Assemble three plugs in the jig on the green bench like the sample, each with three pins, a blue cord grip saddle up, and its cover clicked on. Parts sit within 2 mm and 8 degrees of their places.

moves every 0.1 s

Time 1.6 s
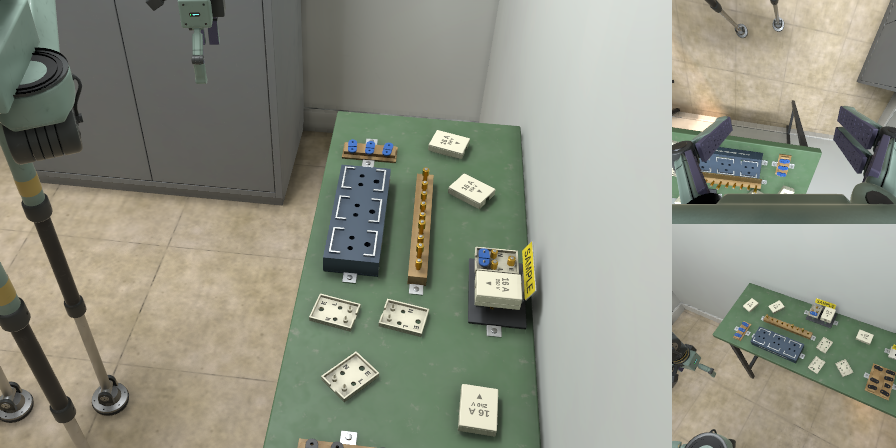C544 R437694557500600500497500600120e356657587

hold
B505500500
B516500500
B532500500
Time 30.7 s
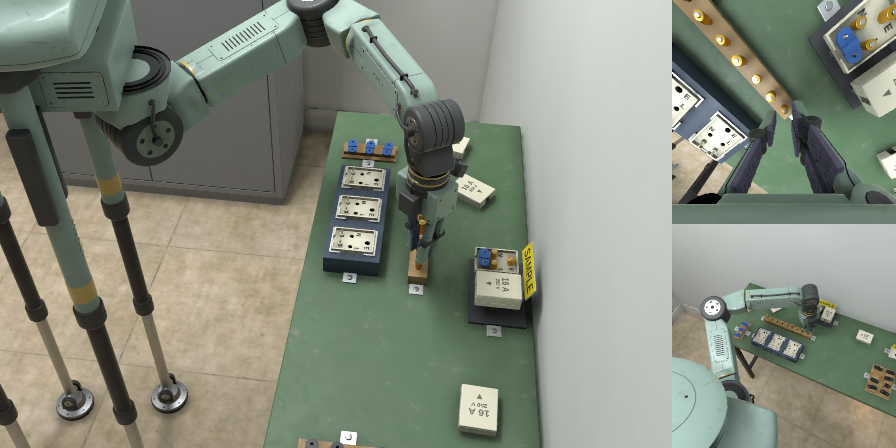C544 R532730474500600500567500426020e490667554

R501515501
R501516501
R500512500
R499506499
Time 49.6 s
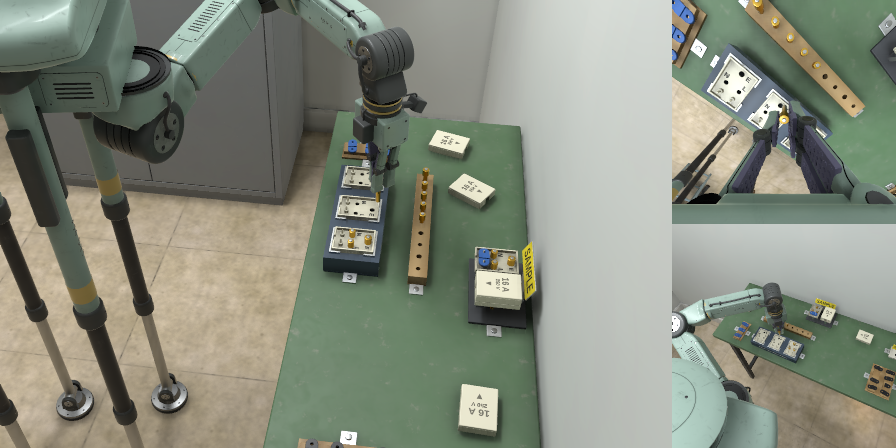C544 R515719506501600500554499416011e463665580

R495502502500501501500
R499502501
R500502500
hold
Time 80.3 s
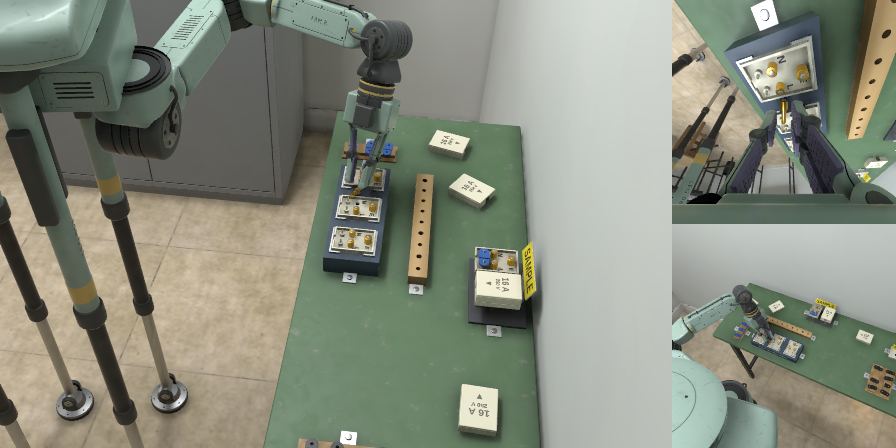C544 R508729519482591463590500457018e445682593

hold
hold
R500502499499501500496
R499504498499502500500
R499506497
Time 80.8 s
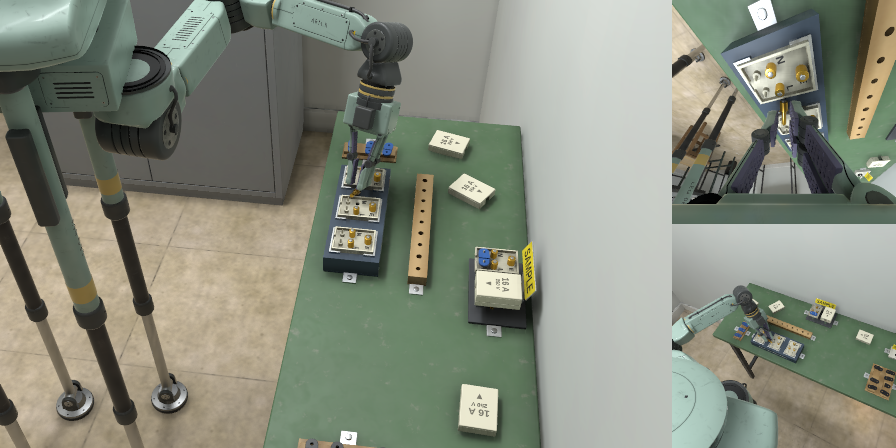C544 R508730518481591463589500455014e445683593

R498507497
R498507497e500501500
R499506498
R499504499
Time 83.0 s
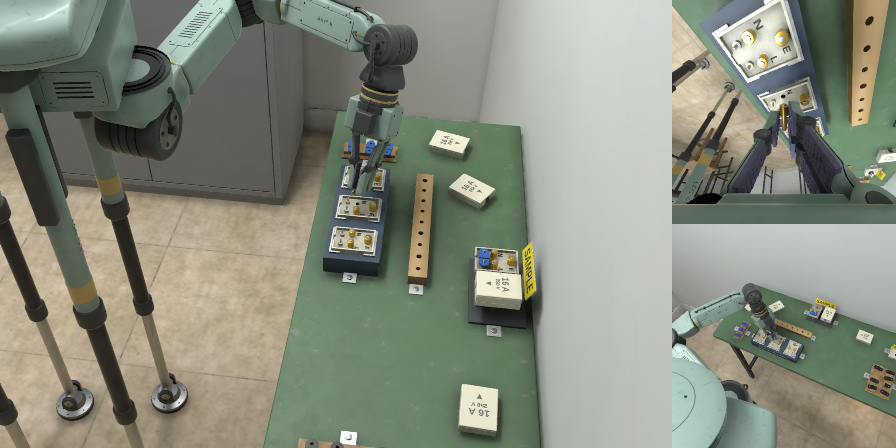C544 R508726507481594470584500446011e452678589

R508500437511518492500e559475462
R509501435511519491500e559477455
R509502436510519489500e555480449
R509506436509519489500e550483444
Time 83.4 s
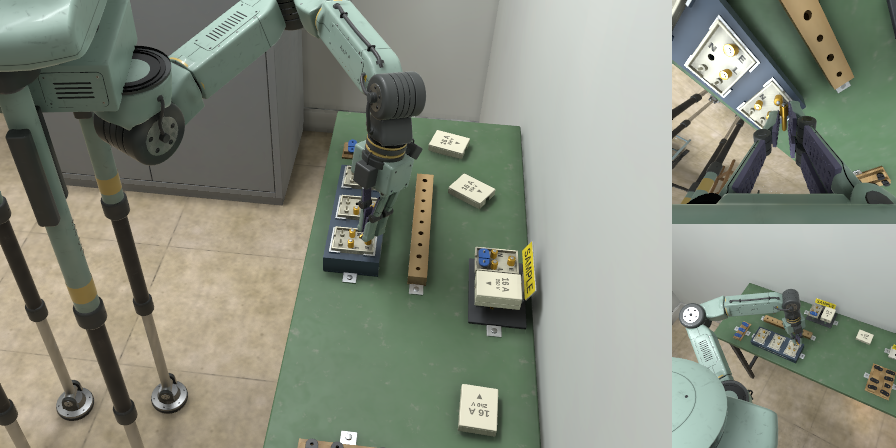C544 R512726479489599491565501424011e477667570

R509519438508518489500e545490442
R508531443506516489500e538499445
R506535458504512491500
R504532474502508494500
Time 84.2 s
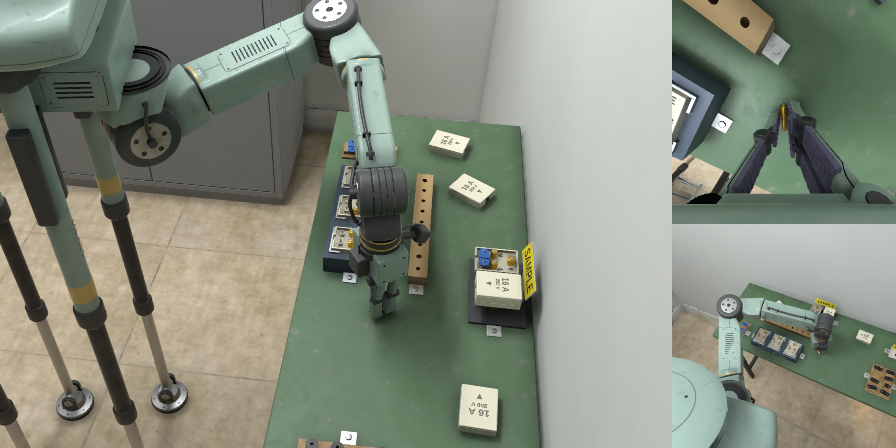C544 R515744455503600502545500411011e497669542

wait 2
R500501500
R500501500500500500510
R500500500500500500508
hold
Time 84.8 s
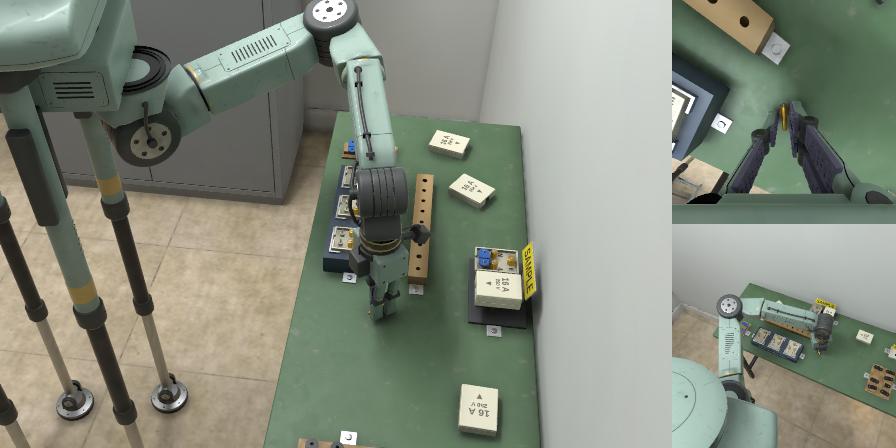C544 R515744455503600502545500411018e497669542

hold
R501500500
R503500502499500502500
R505499503498500503500
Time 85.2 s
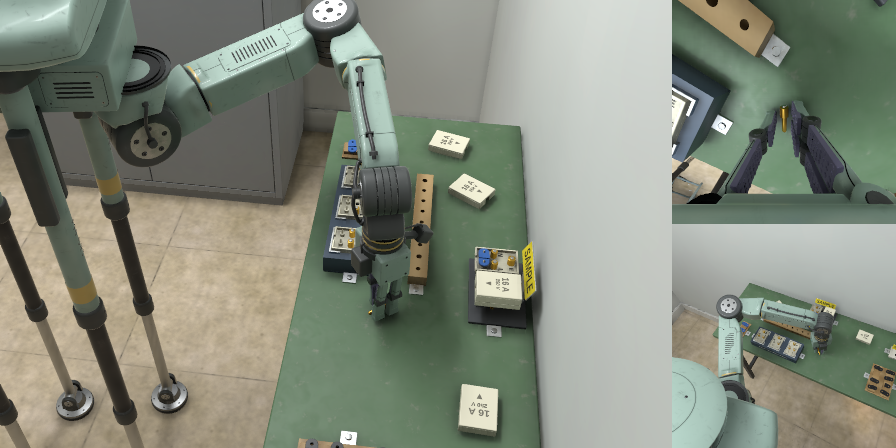C544 R516744456501600501545500411019e497670543

R508500504497500504500
R510500505497500505500e499506505
R508501505498500505500e499504504
R506501503499500503500
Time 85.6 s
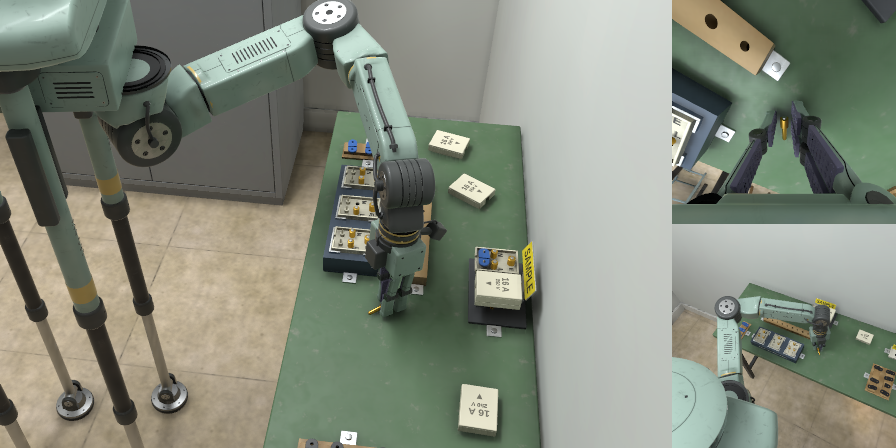C544 R519744458495600497545500411019e496672545

hold
R501500500
R500500500500500500500
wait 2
R500501500500498500500
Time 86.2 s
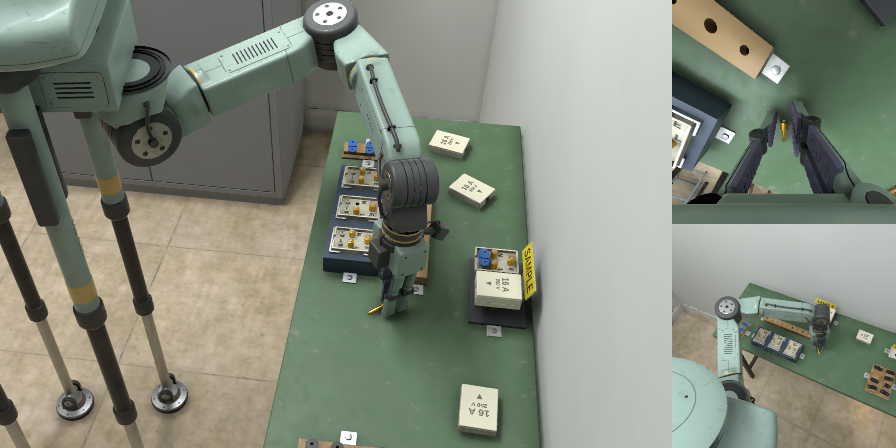C544 R520744458494600497546500411019e496673545

R501501500500496500489
R501501501500496500500
hold
hold
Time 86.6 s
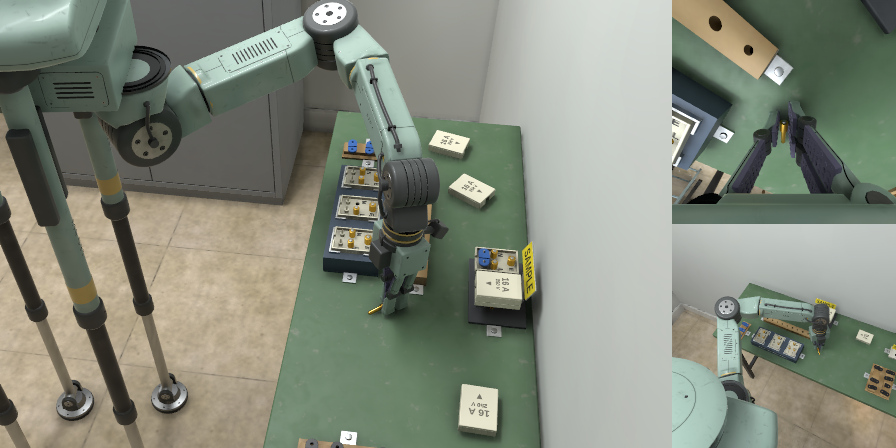C544 R520744458494600497550500413011e496673546

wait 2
R500500500500500500497
R500500500500500500497
R500500500500500500497
R500500500500500500497
R500500500500500500497
R500500500500500500497
R500500500500500500497
R500500500500500500497
R500500500500500500497
R500500500500500500497
R500499500500501500497
R500493500500501499497
R501485501502502496500
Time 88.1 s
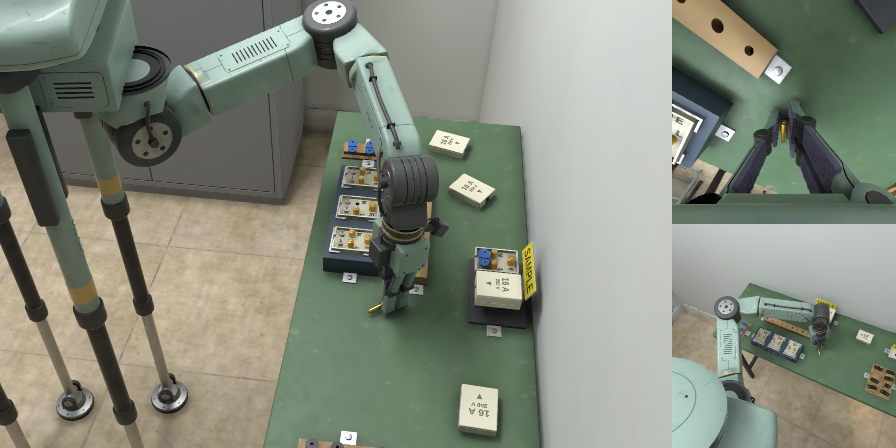C544 R520742458495600497549500413010e496673546

R503474505507506488500e494471496
R506468509511510479500e492468495
R507476511513508473500e497486496
R508488512514503470500e502495492
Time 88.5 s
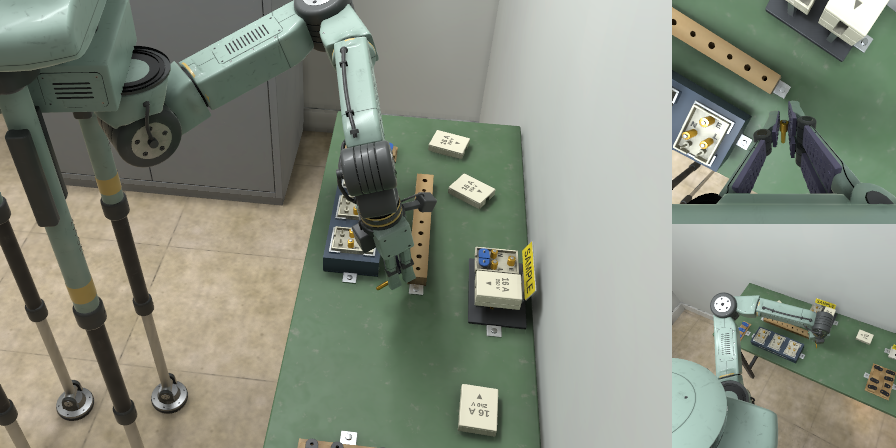C544 R523731462529595512539500408010e494663544

R509496512514500468500e503489484
R508498513514499469500e506493480
R508498512514500469500e509496474
R508499512514500468500
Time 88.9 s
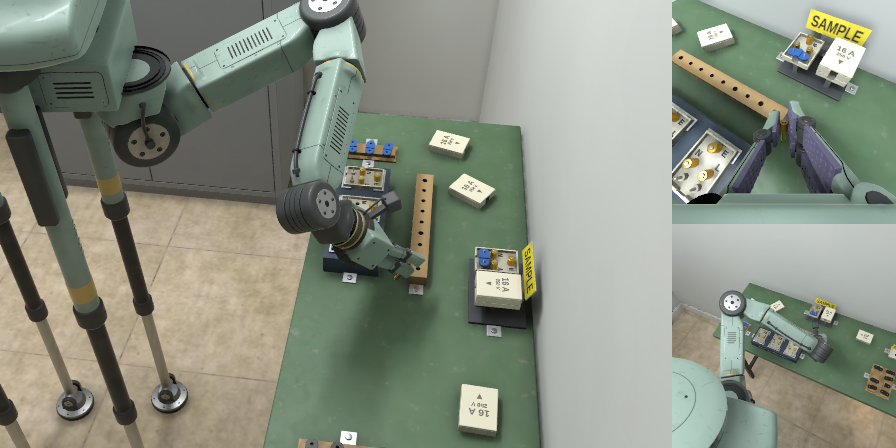C544 R526730468568567529539500408010e496660536

R507498512514500468500
R507497511513500470500
R506498510512500473500e507497454
R504499508510499478500e500484446
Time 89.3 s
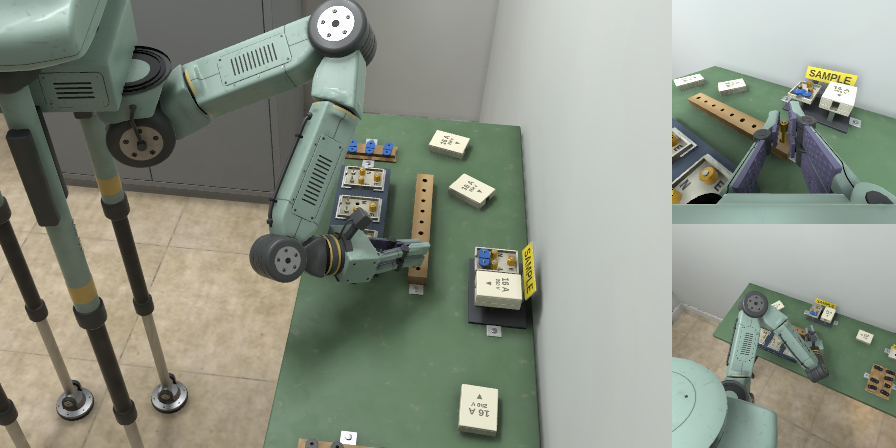C544 R529730472589527537538500408010e500658519

R502499505506499487500e495481456
R501499503503499493500e496488474
R501501502
R500503501501500500500
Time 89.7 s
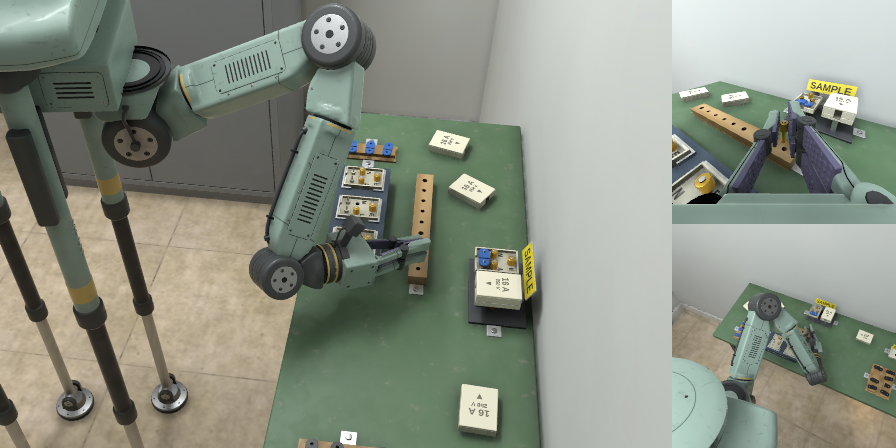C544 R530729473591516539539499408010e498653506

R500502500
hold
hold
hold
R499503499e500500496
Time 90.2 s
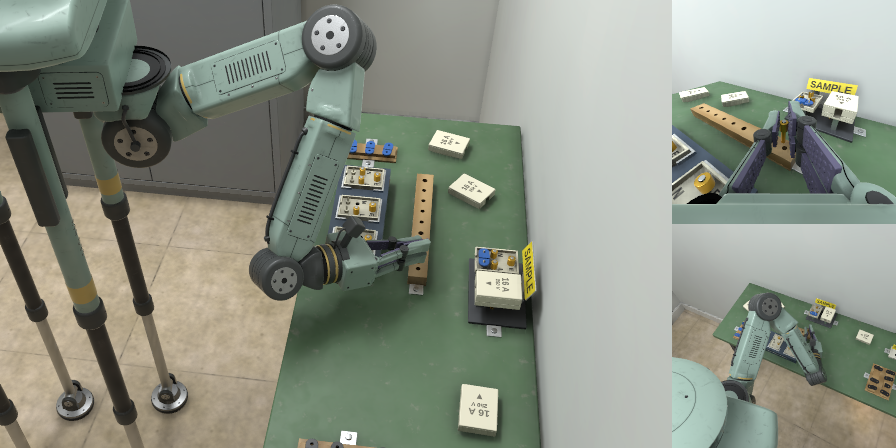C544 R530730473591516538539500408010e498653506

R499505498e501502493
R499506499e501502494
R500506500
R500507500
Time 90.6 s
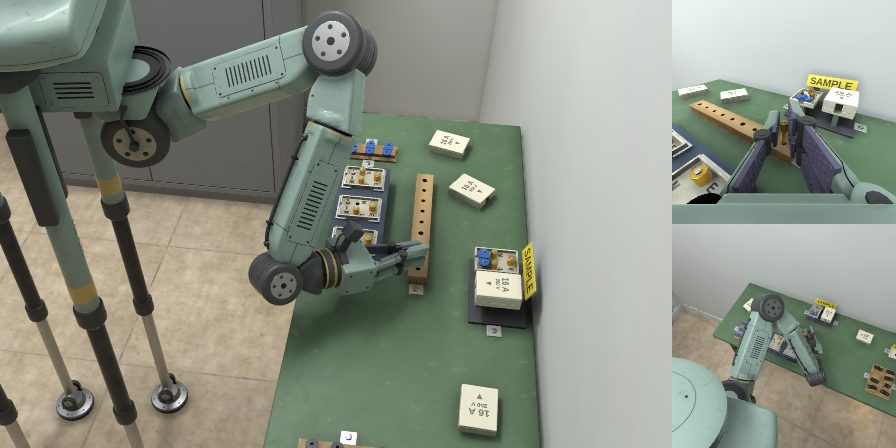C544 R529732473591516538539500408010e499655504

R500508500
R500508500e502505495
R500507500e501503495
R500505500
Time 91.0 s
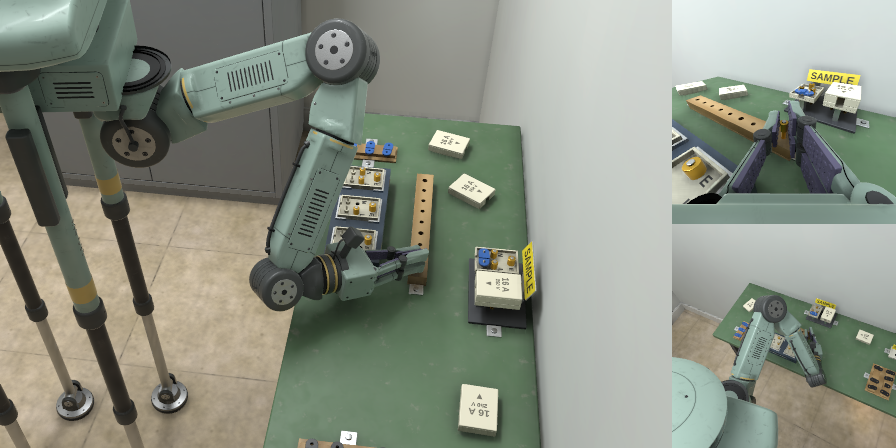C544 R529735473591516538539500408010e500657502

R500503500
R500501500
hold
hold
R500500500500500500510
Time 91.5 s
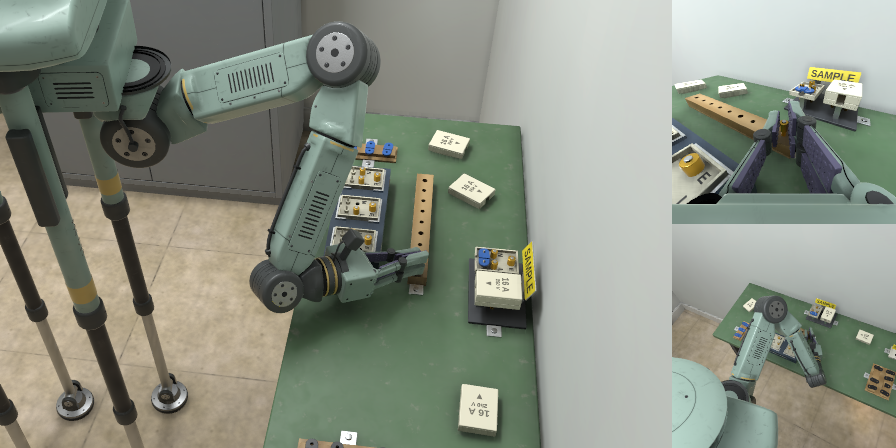C544 R529736473591516538539500408010e500657502

R500500500500500500505
hold
hold
R500496500
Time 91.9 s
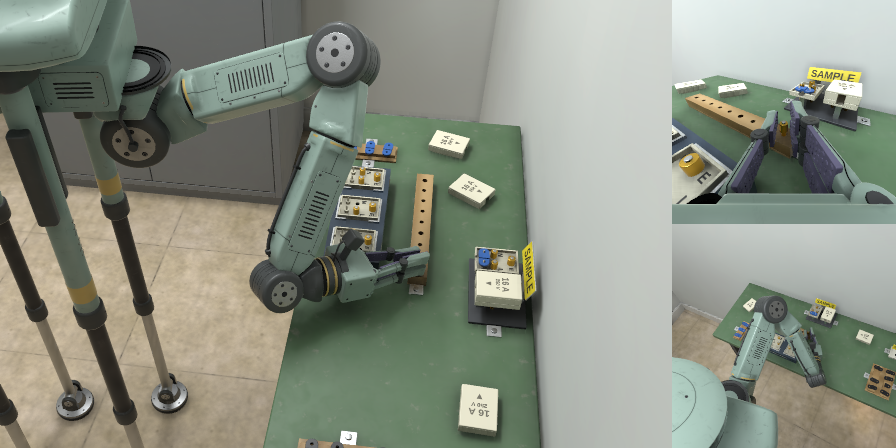C544 R529736473591516538539500408016e500657502

R500490500
R500483500499500501500
R499479500498500504500
R500484501496499511503e491483533
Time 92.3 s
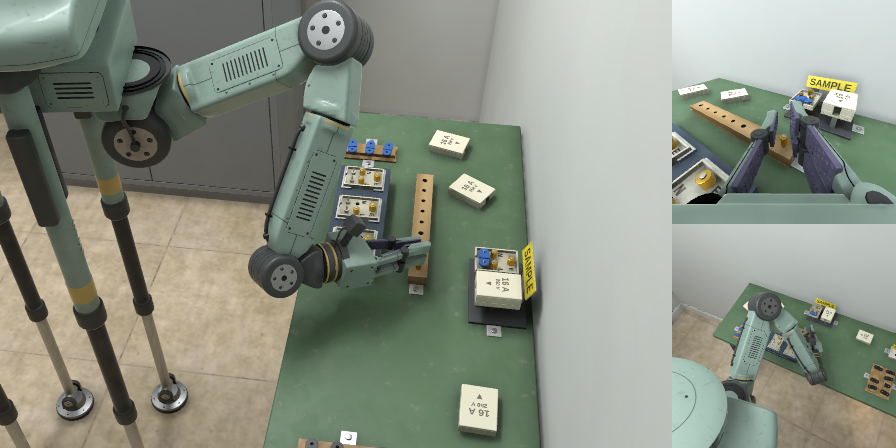C544 R529729472590522538539500408016e497651505

R501494501492499519500e494495553
R502501501489500524500e495508565
R502502501488501526500e495521568
R501502500488501527500e495532562
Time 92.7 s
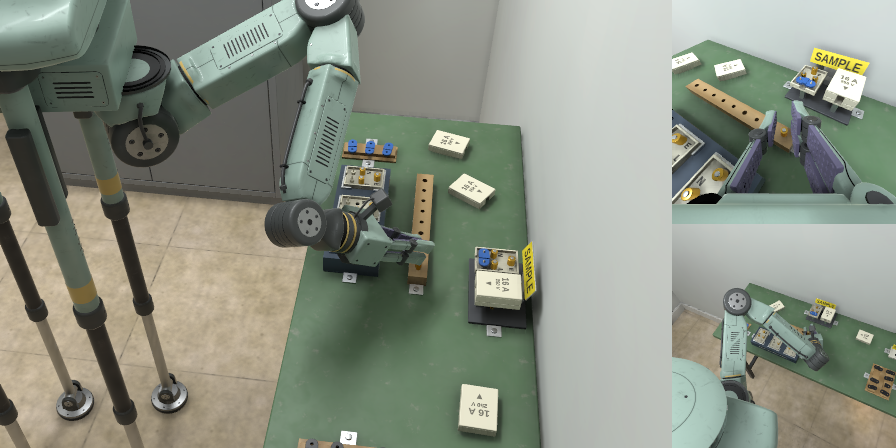C544 R530728473575557532539500408019e495654531

R501502500488500527500e494533551
R501502501487498527500
R501502501487494526500
R500502501486487525500e497513514
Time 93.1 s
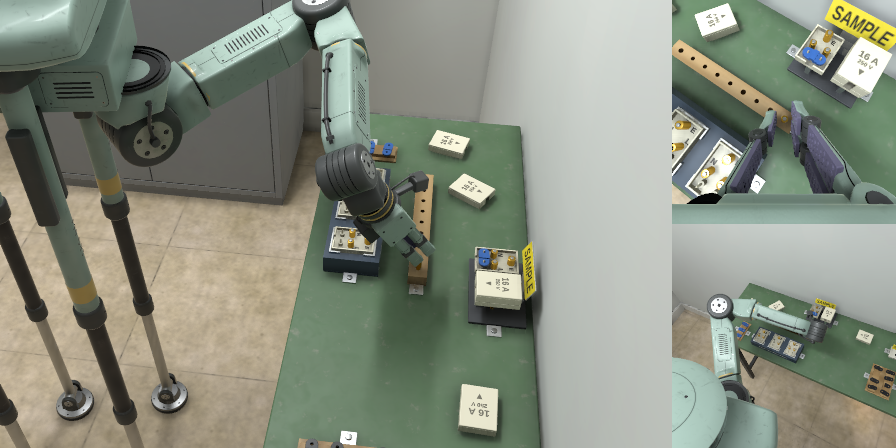C544 R530729473544587522545500411019e493665548

R500502500484478525500
R500501500482471524500e501519509
R499501500480469521500
R500501500483469515500
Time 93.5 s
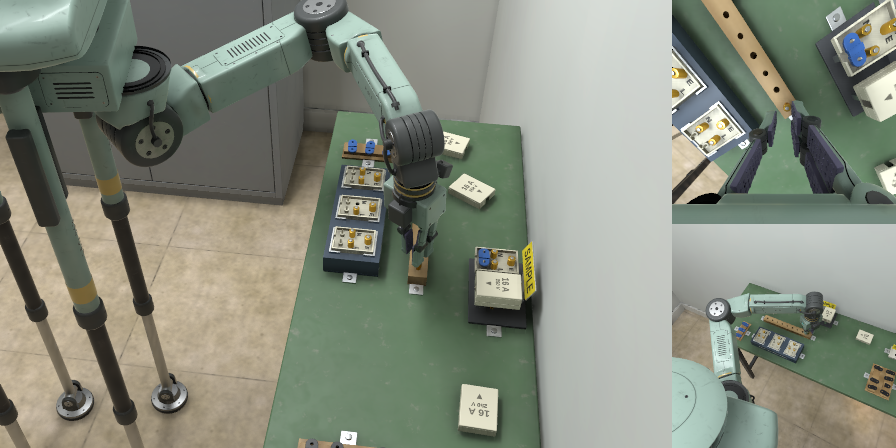C544 R530729473505600505579499438019e493673552

R501500500490469508500e497508508
R502500500497469502500
R502500501499468500500
R502501502500469500500e498494501
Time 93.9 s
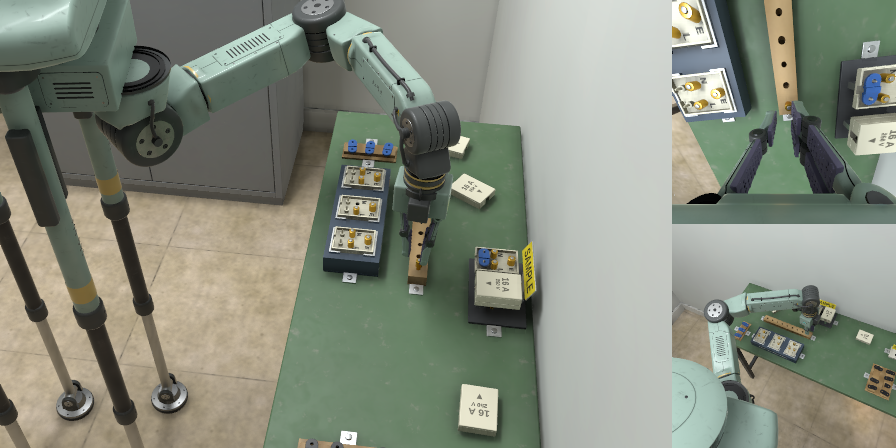C544 R531730473500600500598500481019e492675555

R502501502500469500500
R502500501500469500500
R502500501500469500500e499493499
R502500500500470500500
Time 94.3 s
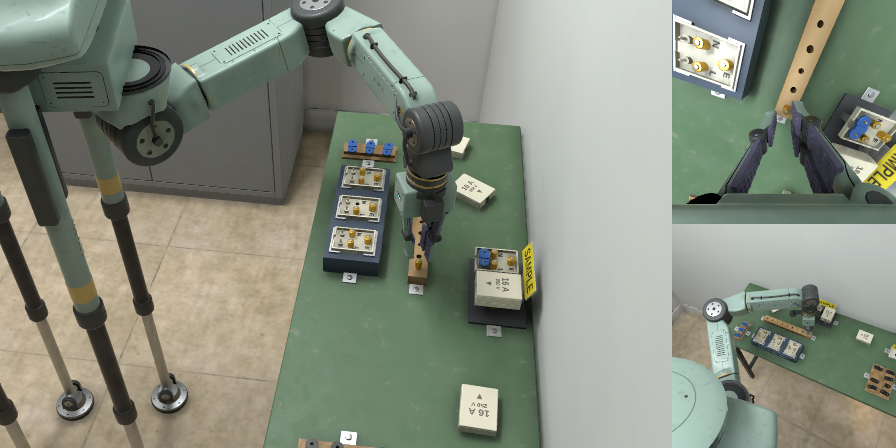C544 R532730474500600500596500527019e491672555

R502499501500469500500e499499501
R502500501500472500500
R502500501500476500500
R501500500500482500500
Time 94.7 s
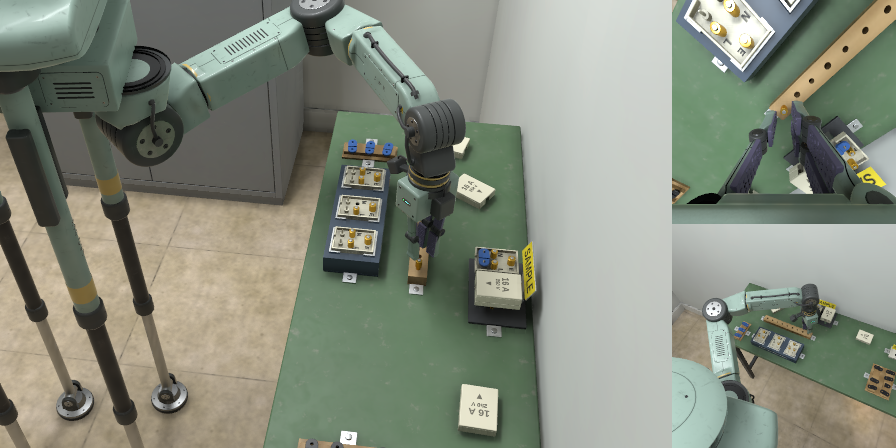C544 R532730474500600500578500562019e491672555

R500500500500490500500
R500500500500496500500
hold
hold
